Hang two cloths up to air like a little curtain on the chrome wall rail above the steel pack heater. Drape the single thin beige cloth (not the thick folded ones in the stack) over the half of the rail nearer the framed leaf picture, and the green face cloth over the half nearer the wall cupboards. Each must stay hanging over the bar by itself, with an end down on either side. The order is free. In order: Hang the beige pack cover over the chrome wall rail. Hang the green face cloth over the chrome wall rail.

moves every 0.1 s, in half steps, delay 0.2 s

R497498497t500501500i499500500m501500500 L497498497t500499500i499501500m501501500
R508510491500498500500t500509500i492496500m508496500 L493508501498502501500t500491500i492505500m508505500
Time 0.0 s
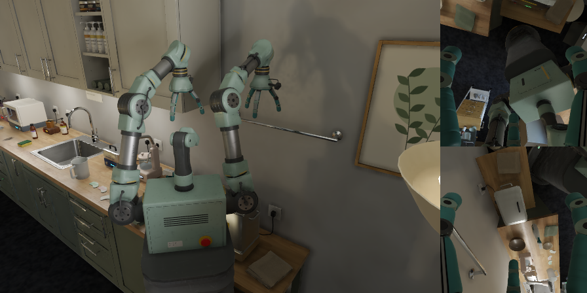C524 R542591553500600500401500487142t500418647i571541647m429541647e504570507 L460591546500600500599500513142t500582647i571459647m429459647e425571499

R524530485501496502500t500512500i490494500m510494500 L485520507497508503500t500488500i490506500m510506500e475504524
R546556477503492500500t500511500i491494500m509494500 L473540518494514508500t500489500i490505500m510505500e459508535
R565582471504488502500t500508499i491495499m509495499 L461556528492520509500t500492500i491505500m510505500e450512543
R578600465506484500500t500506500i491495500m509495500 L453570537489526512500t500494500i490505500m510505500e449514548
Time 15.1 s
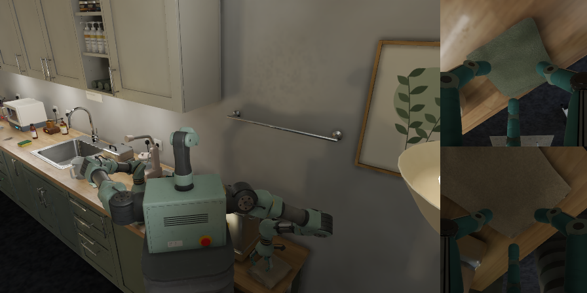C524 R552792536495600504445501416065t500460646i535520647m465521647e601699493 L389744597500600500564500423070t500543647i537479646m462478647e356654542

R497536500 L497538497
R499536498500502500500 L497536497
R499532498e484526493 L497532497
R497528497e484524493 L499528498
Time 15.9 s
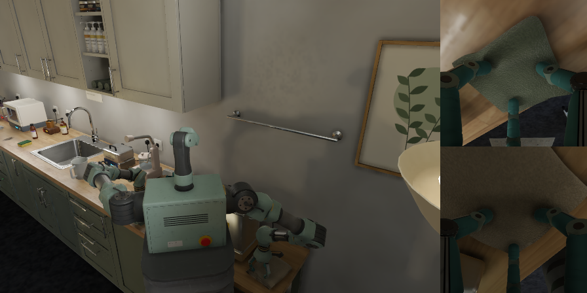C524 R551803536498600503439501421065t500460646i535520646m465520647e595709491 L388755597500600500564500423070t500543646i537479646m462478647e358662544

Rt500511500i490495500m510494500 Lt500488500i490505500m510506500
Rt500511500 Lt500488500i489506500m511506500
Rt500512500i490494500m511494500 Lt500488500i489506500m511506500
Rt500512500i490494500m511494500 Lt500488500i489506500m511506500
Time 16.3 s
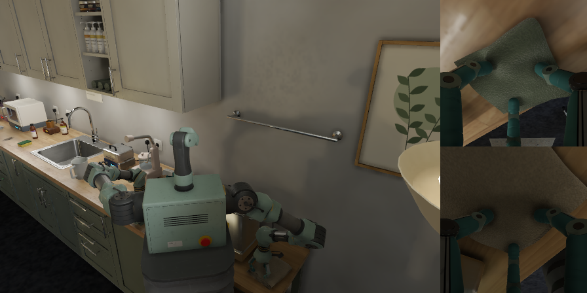C524 R551804536498600502439501421060t500462646i533519646m467519647e595709491 L388756598500600500564500423063t500539647i535481647m465480647e358662544

Rt500506499i496497499m507496498 Lt500489500i489506500m511506500
Rt500513495i482490493m518490492 Lt500491497i488507495m512507496
Rt500522490i470483485m528484484 Lt500482492i476513487m524514488
Rt500524488i468482482m530483482 Lt500475487i469517479m531518479
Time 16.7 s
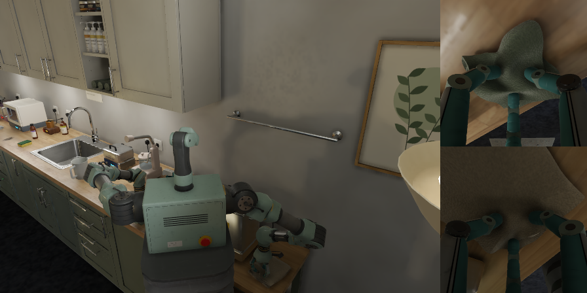C524 R551804536498600502439501421042t500474647i528516647m475514647e595709491 L388756597500600500564500423037t500524647i524487648m476486648e358662544

Rt500518491i479488488m520488487 Lt500480490i476513485m524514484
R497498497
Rm518489489 Lt500484491i482510488m522512485
Rt500516492 Lm523512485
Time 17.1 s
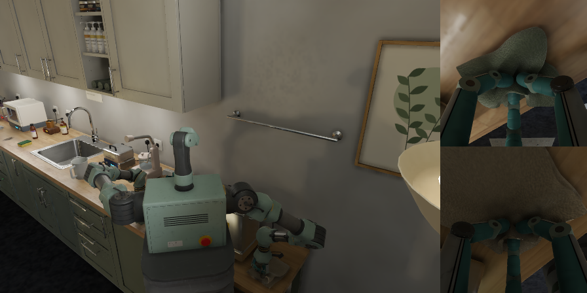C524 R552804536498600503439501421009t500485642i510506640m490506640e595710491 L388756598500600500564500423009t500513643i508496641m487493643e358662544

Ri483490489m519489488 Lt500484491i482510487
Rt500517491 Lt500483491
Rm520489487 Li481510487
Rt500518491i482489488 Lm523513484
R499498498 Lt500483490m524513484
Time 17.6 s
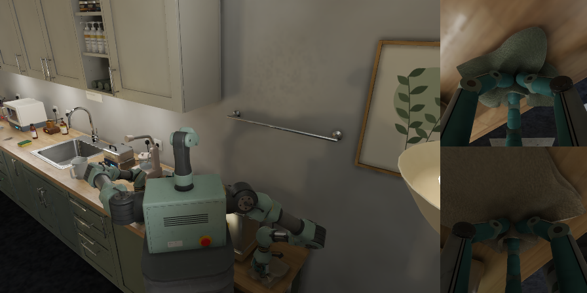C524 R551804536498600503439501421009t500485643i510506641m490506641e595709491 L388756598500600500564500423008t500513643i508496641m487494643e358662544

R499486498i482489487m520488486 L499490498i481511486
R499472498t500519490i481489487m521488486 L499482498t500482490
R502454496501494502500 L499474498i480511486
R509438492503488503500i481488486 L497468497
R521426485508478506500m522487485e547418502 L499458496
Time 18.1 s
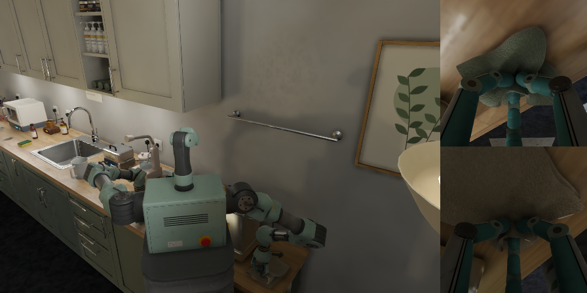C524 R551802536498600503439501421008t500487644i510506642m490506642e595709491 L388755598500600500564500423008t500512644i508496642m487493644e358662544

R529420478509466511500i480488485m522486484e556388507 L499448496t500482489m525514483
R538418473512458514500t500517490e558362519 L502430496
R541418471513452515500 L503416497
R543418471513450515500 L503406497i480511485
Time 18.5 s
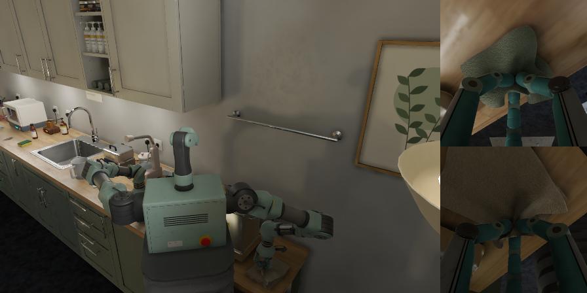C524 R554792534494600506449502414007t500489643i510505643m491507643e602698491 L388749598500600500564500423007t500512644i508497642m487494644e357658543

R542416469514450517500 L503400497
R542416472514448517500 L503398497
R541416471514448517500 L503396497
R538416470514448517500 L502396496
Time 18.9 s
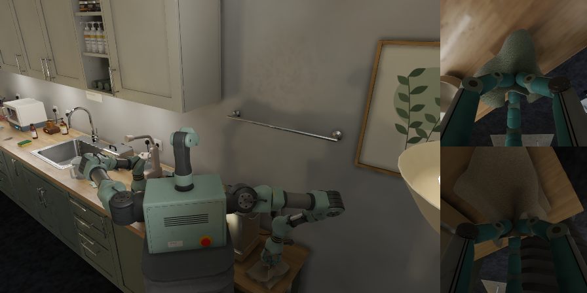C524 R561780530484598510472505404007t500489643i510505642m491507643e609673496 L389735598500600500564500423007t500512644i508497642m488494644e356650541

R539416469513450515500 L502396496
R539418469513452515500 L503404495
R538422468512454514500 L503414495
R532434473509462513500i480488485 L502430496
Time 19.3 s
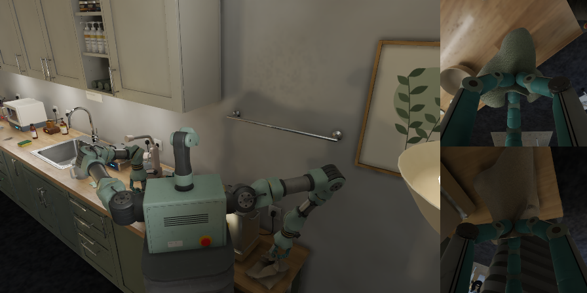C524 R567768527473596511498511401007t500489643i509505642m490507643e609649505 L389720598500600500564500423007t500512644i508498642m488494644e355641539

R523448478506470510500t500517490 L502446496
R514466486504482507500m523486483 L500466497
hold
R503490495501496502500
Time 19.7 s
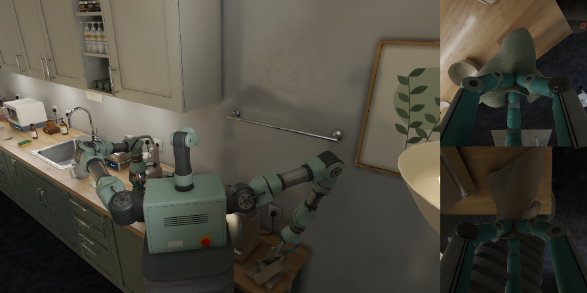C524 R572758523465593510517517403007t500489643i509505642m490506643e606636507 L390709597500600500564500423007t500512644i508498642m488494644e355634538

R499496496
hold
hold
hold
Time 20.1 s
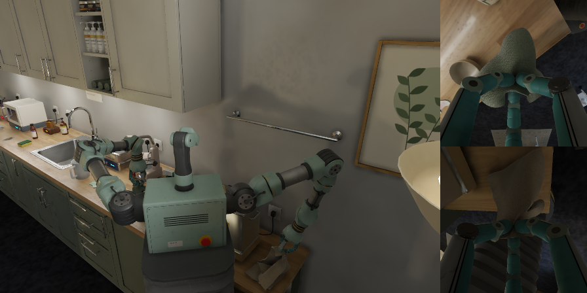C524 R573757523464593509520517404007t500489643i509505642m490506643e605633507 L390708597500600500564500423007t500512644i508498642m488494644e356633538

hold
hold
hold
R497496497
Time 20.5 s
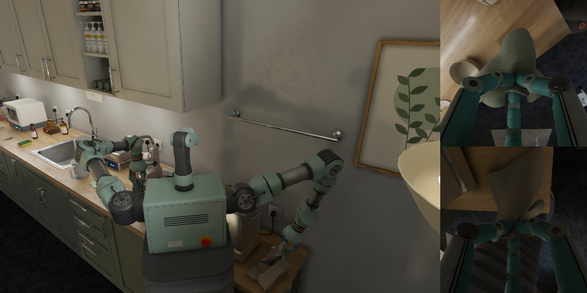C524 R572757523464593509520517404007t500489643i509505642m490506643e605633507 L390708597500600500564500423007t500512644i508498642m488494644e356633538

hold
R497490497 L500494497502500499500
R506468498504506502500 L505478496504500499500
R513442497507514505500e487446479 L510460494509500498500
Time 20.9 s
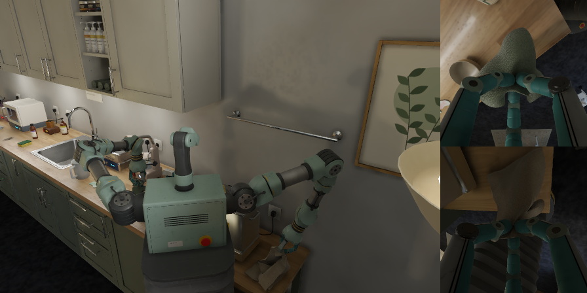C524 R572757523464593509520517404007t500489643i509505642m490506643e605633507 L390708597500600500564500423007t500512644i508498642m488494644e356633538

R522412495509522508500e474418482 L516440491513502497500
R529392494512526511500e461398494 L521428487515502495500
R533376496513530512500e445386510 L527414488518502493500
R537364500516534513500e433384526 L529402488520502493500
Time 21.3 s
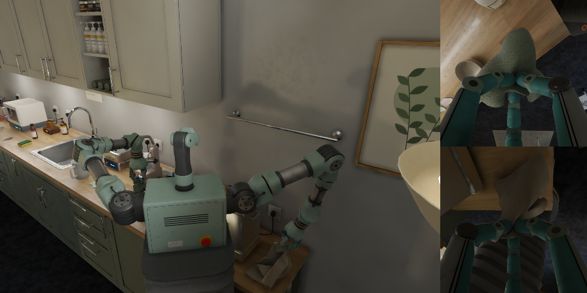C524 R574751523462592513514520403007t500488643i509505642m490506643e604627505 L392704597501600503564502423007t500512644i508498642m488494644e355631536

R540356500516536513500e422388538 L532394488522500492500
R540350500517538514500e415398549 L534390487522502492500t500482489
R540348500517538514500e415412551 L534390487522500492500
R540346500519538516500e419428553 L535388486523502493500
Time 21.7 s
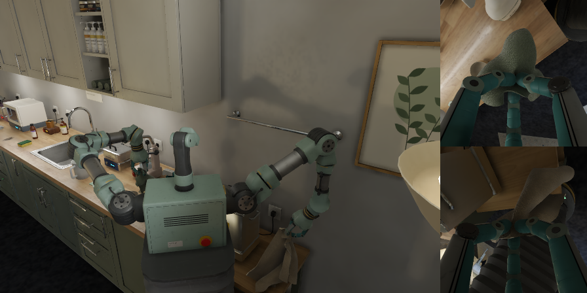C524 R580729523460587528494528404007t500488643i509505642m490506643e595610506 L397688596504599515563509423006t500512644i508500641m488493644e353624531

R540346500519538516500e424440549 L535388486523502493500
R540346500519538516500e431452546 L535388486523502493500
R538348499517538517500t500518490e438458535 L535388486523502493500t500483490i480505487
R538348499517538517500e444458514 L535388486523500493500
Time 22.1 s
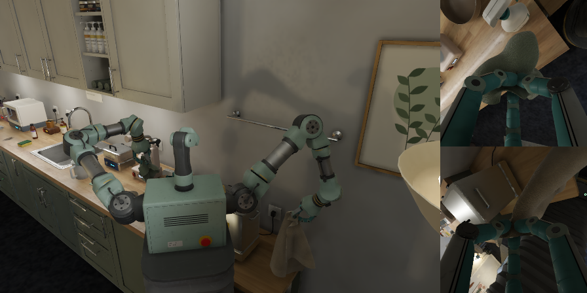C524 R586706524461581543473535410007t500488643i509504642m490506643e582597514 L403672595508596526563516424005t500510643i507502640m489492644e352617526

R538348499517538517500e448458500 L535388486522500492500m525515482
R537348497517538517500i479489485e451456489 L535390486522502492500
R537346497517538514500e451460489 L535388486522502492500m525516482
R536346499517538514500e448460489 L535388486523502493500
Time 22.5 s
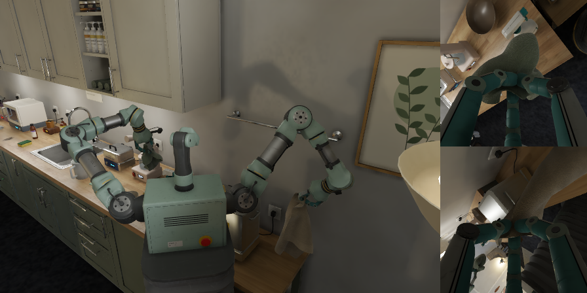C524 R592686524464575556456539419006t500489644i510504642m490507643e573590517 L408657594511593536564522426005t500510644i507502641m489492644e353611522

R531346502518536509500t500518489m523485483e443462498 L535388486523502493500
R524346506518536503500e433460499 L535390486523502493500t500482489
R516344510516534494500 L534388487525502492500
R507344515517532486500 L534390487525502492500
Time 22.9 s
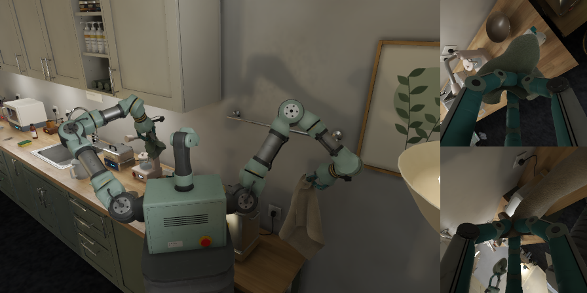C524 R598663525471567568438541433006t500489644i510504642m491507643e566584515 L413640593514587547564528428005t500510644i507502641m489492644e355605518

R498344520515530477500 L534390487525502492500i479506486
R491344523515528471500 L535390486525502492500
R485344526514528464500e382482543 L538390486525502492500
R481346530513528460500e384494554 L541392483523502491500
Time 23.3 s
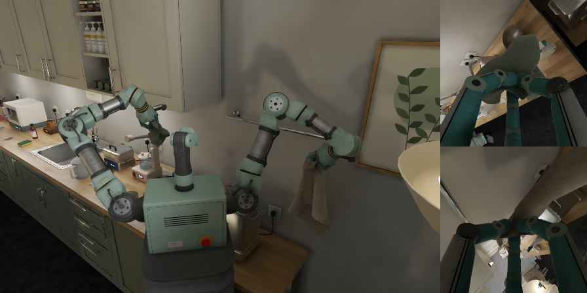C524 R601639527488563577430550448006t500488644i510504642m491507643e552577515 L419623592518580557564534432005t500510644i507502641m489492644e358599514

R480346532511526457500e385502556 L544394484523502491500
R479348534509526455500 L548396483522504489500
R479348534511526454500 L550396481524504488500
R478348532511526454500 L553396479524504488500
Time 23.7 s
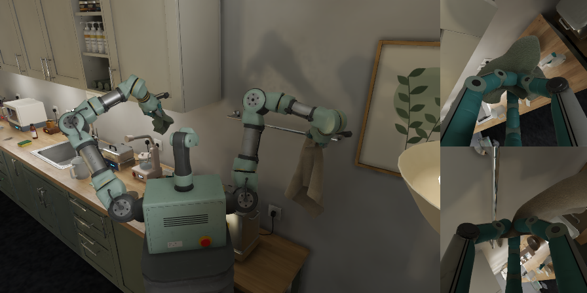C524 R599613533514557581436568463006t500488644i510504642m491506643e535575521 L426605590522571567566540436005t500510644i507502641m489492644e362594512

R478348532511526454500 L556398479525506486500
R479348534512526456500t500519489 L557400478525506486500
R480350532512526456500 L560404478524506485500
R482350534511526454500e496550572 L561404477525506484500
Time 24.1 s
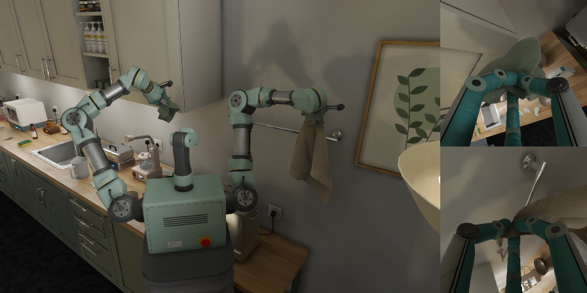C524 R597593537535548580448581474006t500488644i510504642m491506643e521578530 L433591588527562574567543439005t500510644i507502641m489492644e367589510

R480352535508526454500m523486483e513550571 L564404477524506485500
R479356537507524452500e527550566 L564404477525508484500
R477364538505520451500e535546557 L564404477524508485500
R476376539501516449500i478489484e539544549 L564404477525508484500
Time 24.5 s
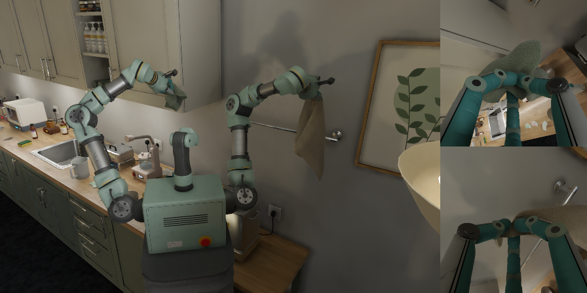C524 R595570543556534576466593484006t500488645i510504643m491506643e519584539 L443577585534550580568545443005t500510644i507502641m489492644e372585509

R473388539496512449500t500520488 L563406475524508485500
R473400539490510448500 L563406475524508485500
R473410539487506448500 L561406477524508485500
R473418539487506448500 L561404477525506484500
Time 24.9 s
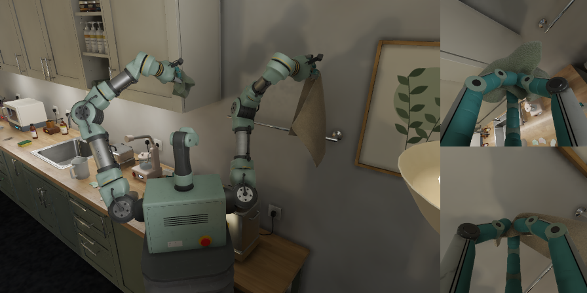C524 R592548549571515569492599487006t500488645i510504643m491505643e524590546 L454560582541535584570547446005t500510644i508502641m489492644e378582508

R473424539484504448500 L561406477525506484500
R473430539483502449500 L563406478525506484500
R473434536480502449500 L563406478525508484500
R473436536478500450500 L561406477524508485500
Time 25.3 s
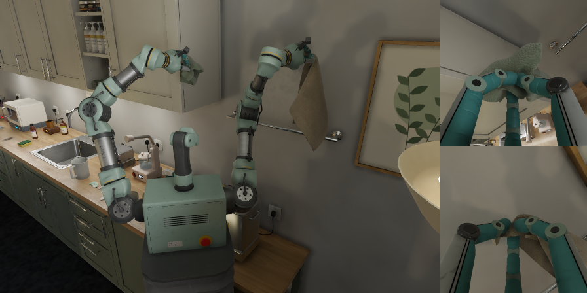C524 R588535556575500566518596479006t500488645i509504643m491505643e528593549 L464546580546521586572548450005t500510644i508502641m489492644e386578508

R470438536478500450500 L563404475525508484500
R472438535478500450500 L561406477525508484500
R473440533480502452500e517508504 L558410479524506485500
R475444532481502453500 L554418480522506486500
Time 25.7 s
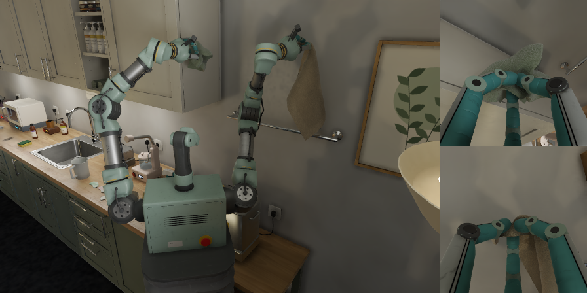C524 R584525562574489567542585468006t500488645i509504643m490504643e530594550 L474531577551506586574548453005t500510644i508502641m489492644e395576507

R478452527485500460500 L544430484518504487500
R481462521487500469500 L534444484515504490500
R486474512 L519462489
R490484503497500490500 L508478491m525516482
